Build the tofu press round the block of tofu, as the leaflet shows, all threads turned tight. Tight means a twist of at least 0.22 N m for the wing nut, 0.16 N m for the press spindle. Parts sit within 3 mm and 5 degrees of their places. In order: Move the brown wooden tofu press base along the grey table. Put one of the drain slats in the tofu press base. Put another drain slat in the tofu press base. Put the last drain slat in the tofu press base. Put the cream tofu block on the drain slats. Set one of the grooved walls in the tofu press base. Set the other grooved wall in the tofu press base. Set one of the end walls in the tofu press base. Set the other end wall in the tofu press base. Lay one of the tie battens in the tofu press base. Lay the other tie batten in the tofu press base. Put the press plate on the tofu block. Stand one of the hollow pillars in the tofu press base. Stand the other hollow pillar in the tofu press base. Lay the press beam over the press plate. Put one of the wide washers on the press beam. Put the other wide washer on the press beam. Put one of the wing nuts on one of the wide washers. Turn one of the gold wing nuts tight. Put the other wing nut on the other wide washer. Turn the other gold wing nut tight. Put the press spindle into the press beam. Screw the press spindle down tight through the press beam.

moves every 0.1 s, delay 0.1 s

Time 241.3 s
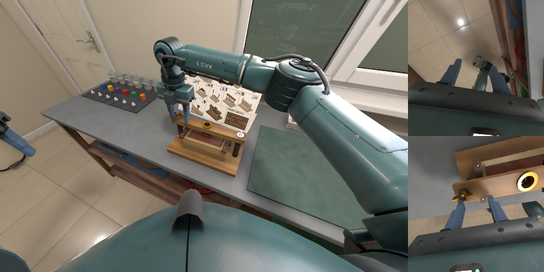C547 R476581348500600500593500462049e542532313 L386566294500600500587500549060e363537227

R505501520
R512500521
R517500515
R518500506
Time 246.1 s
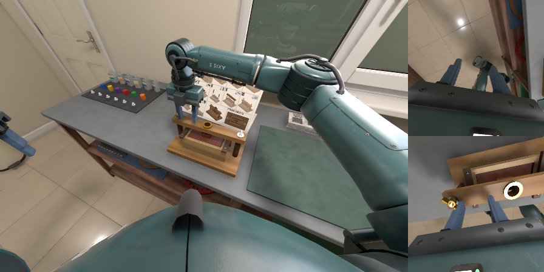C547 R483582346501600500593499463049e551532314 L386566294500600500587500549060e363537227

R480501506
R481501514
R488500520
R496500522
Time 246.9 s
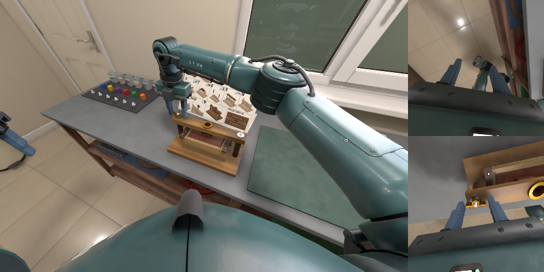C547 R474582354501600500593499463049e535532311 L386567294500600500587500549060e364537227

R500500501500496500500
R500500501500477500500
R500500500500456500500
R500500500500446500500
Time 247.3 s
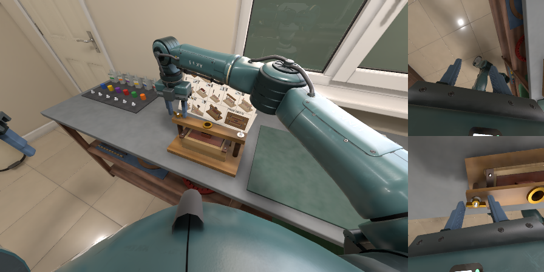C547 R474582354501600500598499478049e535532311 L386567294500600500587500549060e364537227

R500500500500448500500
R500500500500468500500
R500500500500488500500
hold
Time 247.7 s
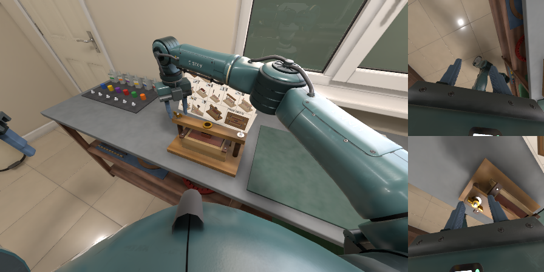C547 R474582354501600500590499544049e535532311 L386567294500600500587500549060e364537227

hold
R499500499500501500460
R498500499500504500460
R498500500500524500460
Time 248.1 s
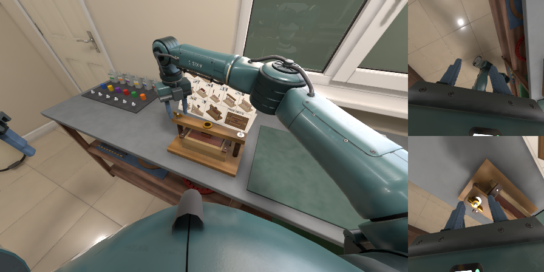C547 R474582354501600500589499545045e535532311 L386567294500600500587500549060e364537227

R500500500500547500465
R501500500500556500500
R499500500500558500500
R499500500500558500500
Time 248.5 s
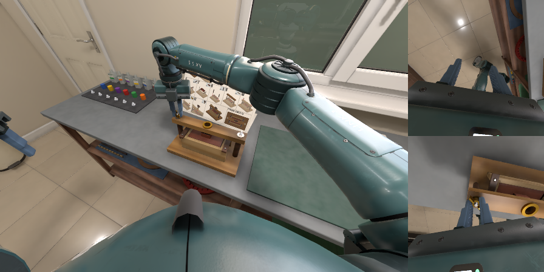C547 R473582354501600500599499489015e535532311 L386566294500600500587500549060e363537227

R499500500500558500500
R499500500500558500500
R499500500500554500500
R499500500500533500500
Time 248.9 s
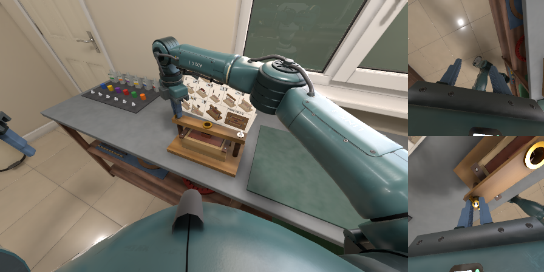C547 R474582354501600500554500416014e535532311 L386566294500600500587500549060e363537227

R498500500500512500500
R498500500500502500500
hold
R500500500500500500500
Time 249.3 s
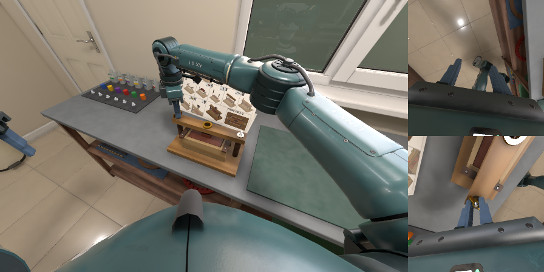C547 R474582354501600500526500403014e535532311 L386566294500600500587500549060e363537227

hold
hold
hold
R499500500500500500535
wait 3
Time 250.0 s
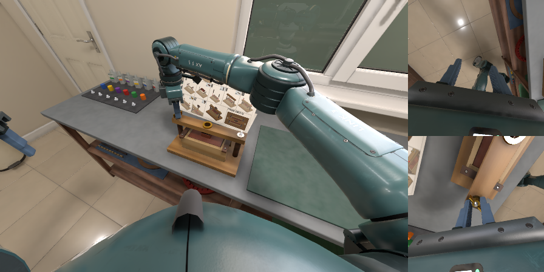C547 R473582354501600500525500403024e535532311 L386567294500600500587500549060e364537227

hold
hold
R501500500500498500500
R500500500500481500500
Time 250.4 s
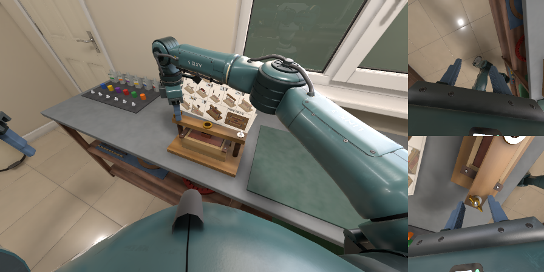C547 R473582354501600500526500403049e535532311 L386567294500600500587500549060e364537227

R499500500500460500500
R499500500500451501500
R500500500500448501500
R501500500500448500500
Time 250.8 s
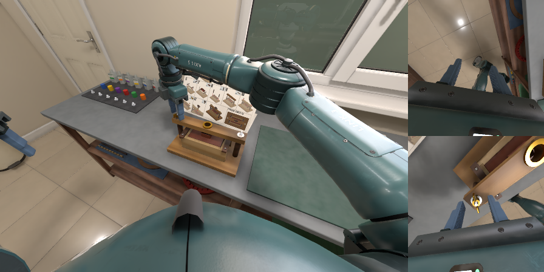C547 R473582354501600500569499428049e535532311 L386567294500600500587500549060e364537227

R501500500500448500500
R500500500500449500500
R500500500500448500500
R500500500500449501500
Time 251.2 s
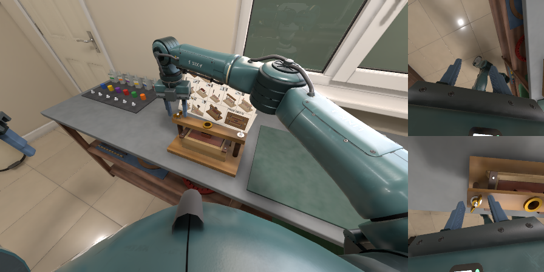C547 R474582354501600500600499498049e535532311 L386567294500600500587500549060e364537227

R500500500500448501500
R500500500500448500500
R500500500500448500500
R500500500500448501500
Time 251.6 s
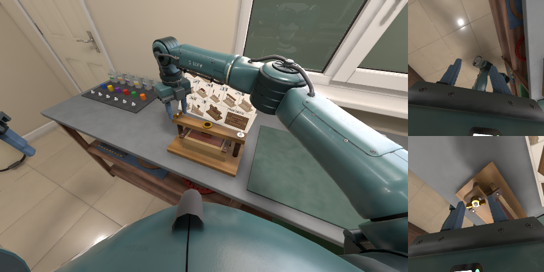C547 R474582354501600500564500577049e535532311 L386567294500600500587500549060e364537227

R500500500500449501500
R500500500500448500500
R500500500500449500500
R500500500500466500500
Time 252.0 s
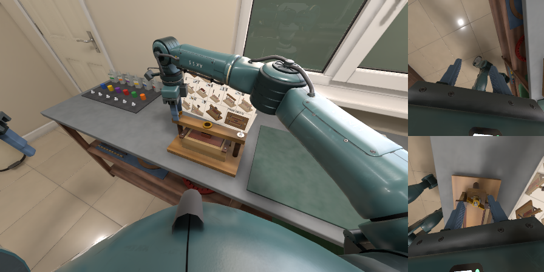C547 R474582354501600500500500600049e535532311 L386566294500600500587500549060e364537227

R500500500500487500500
hold
hold
R500500500500501500460
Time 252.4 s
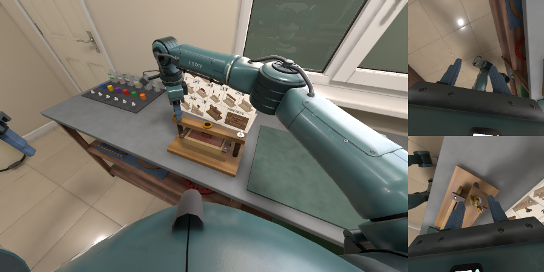C547 R474582354501600500469500595049e535532311 L386567294500600500587500549060e364537227

R500500500500500500460
R499500500500500500460
R499500500500500500464
hold
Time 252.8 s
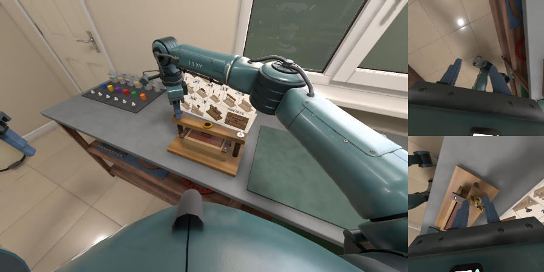C547 R473582354501600500470500595022e535532311 L386567294500600500587500549060e364537227

hold
hold
hold
R500500500500508500500
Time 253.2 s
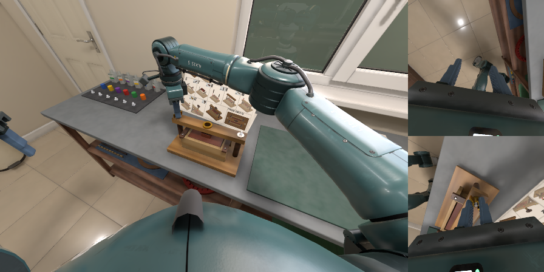C547 R473582354501600500470501595014e535532311 L386567294500600500587500549060e364537227

R500500500500528500500
R500500500500540500500
R500500500500536500500
R500500500500529500500
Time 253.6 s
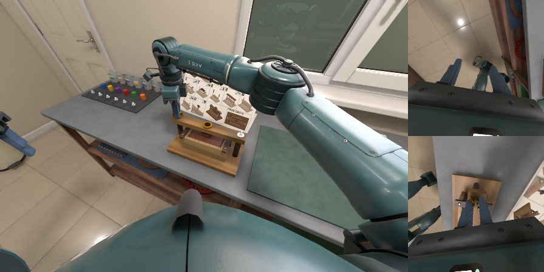C547 R473582354501600500512500599014e535532311 L386567294500600500587500549060e364537227

R500500500500526500500
R500500500500525500500
R500500500500526500500
R500500500500526500500
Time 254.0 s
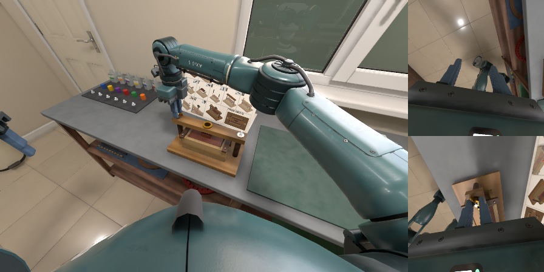C547 R473582354500600500550500587014e535532311 L386567294500600500587500549060e364537227

R500500500500526500500
R500500499500522500500
R500500499500512500500
hold
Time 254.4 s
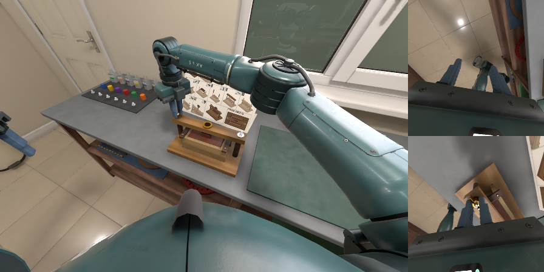C547 R473582354500600500576500564014e535532311 L386567294500600500587500549060e364537227

hold
R500500500500507500500
R500500500500513499500
R500500499500510500500
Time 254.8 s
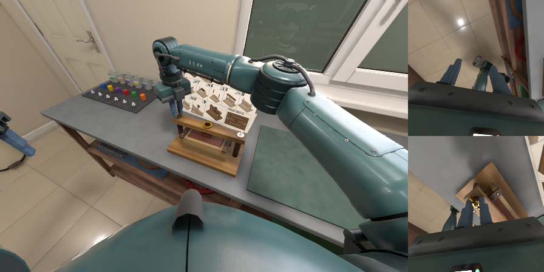C547 R473582354500600500581500559014e535532311 L386567294500600500587500549060e363537227

hold
hold
hold
R500500500499504500500
R500500500499507500500
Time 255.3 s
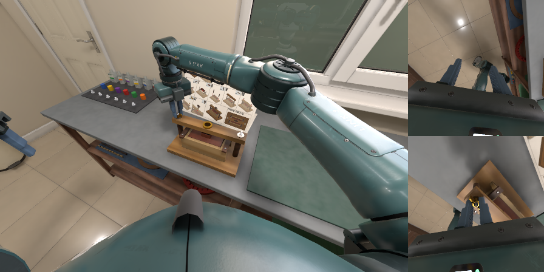C547 R473582354500600501584499554014e536532311 L386567294500600500587500549060e364537227

R500500500500506500500
hold
hold
R500500500500501500515
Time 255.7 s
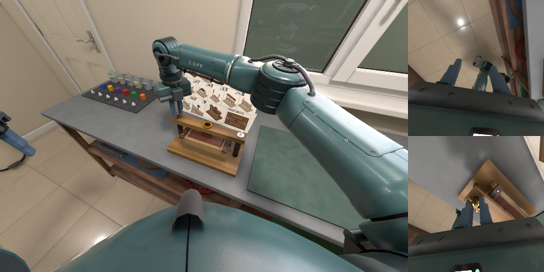C547 R473582354500600500587500549014e535532311 L386567294500600500587500549060e364537227

hold
hold
hold
hold
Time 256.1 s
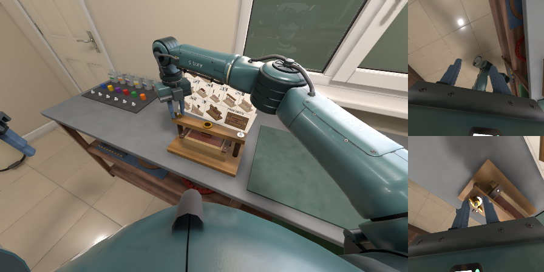C547 R474582354500600500588500548029e535532311 L386567294500600500587500549060e364537227

hold
R501490499
R503480499500499500500
R510479496
R520486492500498500500
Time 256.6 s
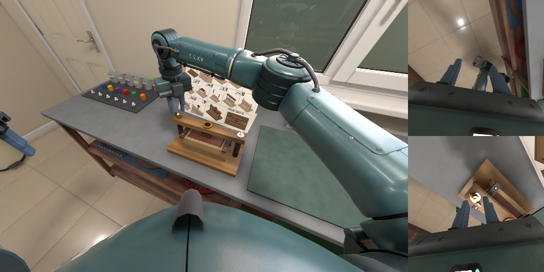C547 R475577354501600500587499549029e536529311 L386567294500600500587500549060e364537227

R535493489500496500500
R547498484500494500523
R555500481499493500500
R559501480499493500500
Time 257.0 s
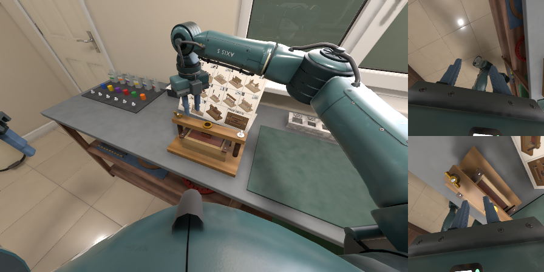C547 R491574347500600501584499555035e555528313 L386567294500600500587500549060e364537227

R559501479499493500500
R560501479499493499500
R560501479500493499500
R560502479500493500500
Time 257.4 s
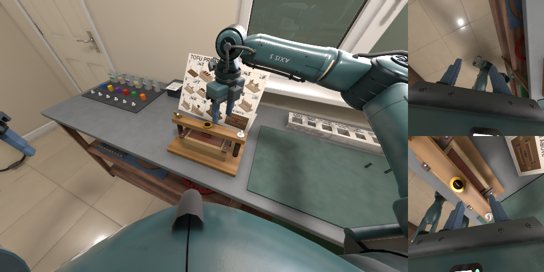C547 R521574337500600501577499564052e589530306 L386567294500600500587500549060e364537227

R560503479499493500500
R560504479499493500500
R560508479499493499500
R559512479499493499500
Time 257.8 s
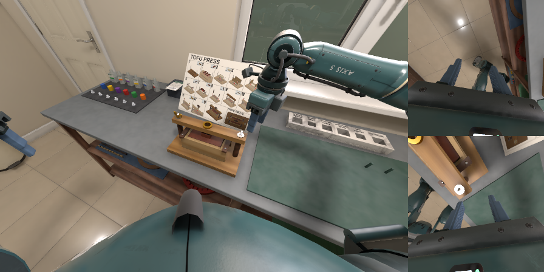C547 R547576328500600500569500572052e612533290 L386567294500600500587500549060e363537227

R559513480500493499500
R558513480500493500500
R557513480499493500500
R557513480499493499500
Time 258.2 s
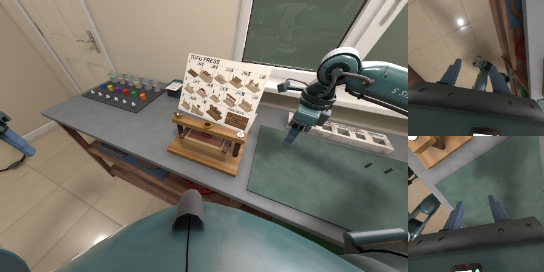C547 R573582319500600500561500579052e627537266 L386566294500600500587500549060e363537227

R558513480500493499500
R558513480500494500500
R558513480500494500500
R559513479500493499500
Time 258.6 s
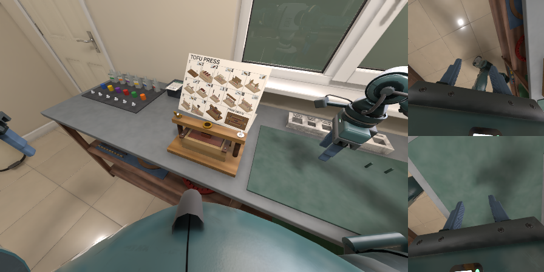C547 R596587311500600500554500584052e632537248 L386567294500600500587500549060e364537227

R558512479500493499500e501500458
R558512480500493500500e499501463
R557513480500493500500e497500470
R557513480500493499500e497500475
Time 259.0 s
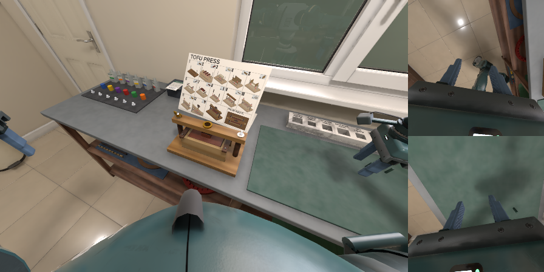C547 R622593301500600500545500589052e633537228 L386566295500600500587500549060e364537227

R557513480500493499500
R558512480500493500500
R558512480500493500500
R557512480500493499500
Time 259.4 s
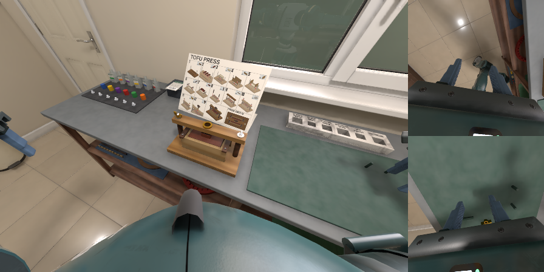C547 R648599292499600500535500594052e631536219 L386567294500600500587500549060e364537227

R552512482500493499500e501503502
R547511483500494499500e502505506
R535508489500495499500
R522505493500497500500
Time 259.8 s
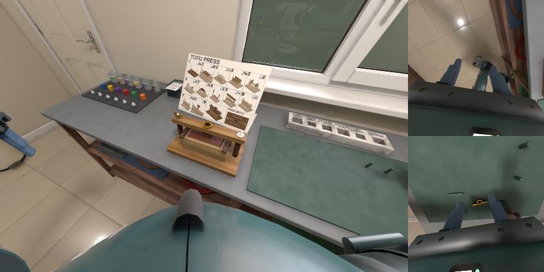C547 R670604284500600500527500596052e631537220 L386567294500600500587500549060e363537227

R511502497
R503500500500499499500
hold
hold
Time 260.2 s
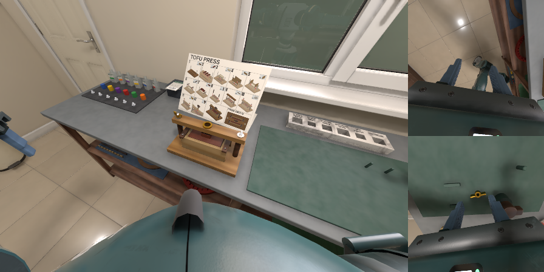C547 R674605283500600500524500597052e632537221 L386567294500600500587500549060e364537227

R501507502
R501515503
R501519503500499500500
R501520502
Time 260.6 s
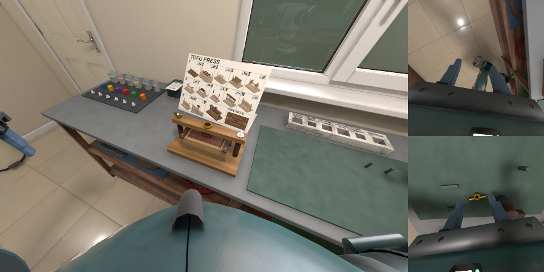C547 R674609283500600500524500597052e632537223 L386567294500600500587500549060e364537227

R500518501
R500514500
R500508500
hold
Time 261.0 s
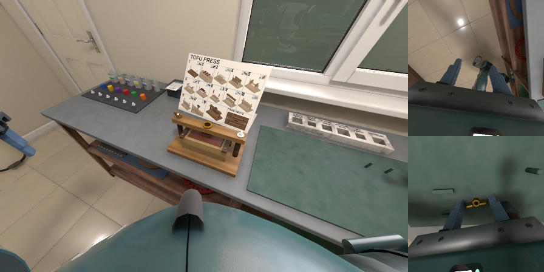C547 R675616284500600500523500597052e632538225 L386567294500600500587500549060e364537227

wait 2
R500500500
R500501500
R500502501
R500503501
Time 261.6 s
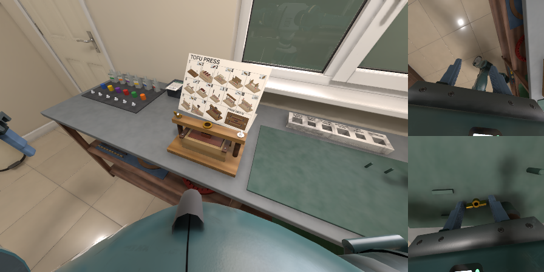C547 R675616284500600500523500597052e632538226 L386567294500600500587500549060e364537227

R500503500
hold
R500502500
R500503500
R500500500
hold
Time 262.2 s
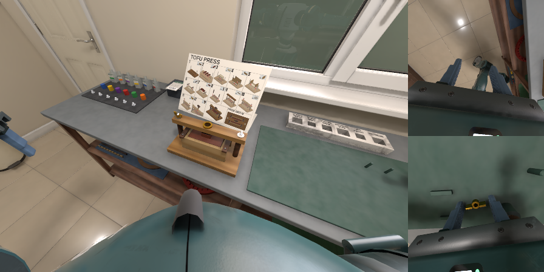C547 R675617284500600500523500597052e633538226 L386567295500600500587500549060e364537227

hold
hold
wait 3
R500500500500500500460
R500500500500500500460
